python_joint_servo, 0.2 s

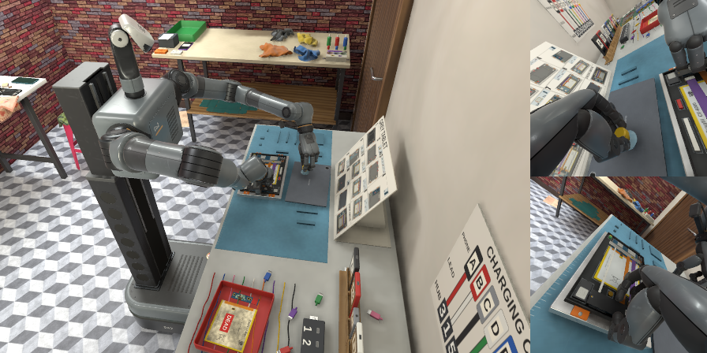R joints 97 45 -122 118 41 -10 50, 437 57 26, 0 1 -100, 20 98 1, 9, tips 17 28 107, 25 62 109, 6 44 72, -13 40 64. L joints 38 55 -37 98 86 -61 -31, 602 178 60, 1 -5 -100, -43 90 -5, 14, tips 17 -29 124, 25 -59 125, 6 -58 125, -14 -43 56. Torso joints 620. Base. Camera 608 -926 950, -12 75 -65, 99 14 -1
right.servo_j([1.697, 0.785, -2.122, 2.054, 0.711, -0.179, 0.875])
right.gripper.move(0.009)
right.move_thumb(0.017, 0.028, 0.107)
right.move_index(0.025, 0.062, 0.109)
right.move_middle(0.006, 0.044, 0.072)
right.move_ring(-0.013, 0.040, 0.064)
left.servo_j([0.656, 0.964, -0.643, 1.704, 1.498, -1.066, -0.534])
left.gripper.move(0.014)
left.move_thumb(0.017, -0.029, 0.124)
left.move_index(0.025, -0.059, 0.125)
left.move_middle(0.006, -0.058, 0.125)
left.move_ring(-0.014, -0.043, 0.056)
torso.move(0.620)
base.move(0.000, 0.000, 0.000)

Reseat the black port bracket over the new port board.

right.servo_j([1.711, 0.789, -2.126, 2.062, 0.718, -0.176, 0.875])
right.gripper.move(0.000)
right.move_thumb(0.018, 0.033, 0.106)
right.move_index(0.024, 0.057, 0.107)
right.move_middle(0.006, 0.044, 0.069)
right.move_ring(-0.013, 0.040, 0.061)
left.servo_j([0.656, 0.964, -0.643, 1.705, 1.498, -1.066, -0.533])
left.gripper.move(0.000)
left.move_thumb(0.022, -0.063, 0.109)
left.move_index(0.023, -0.038, 0.116)
left.move_middle(0.006, -0.044, 0.117)
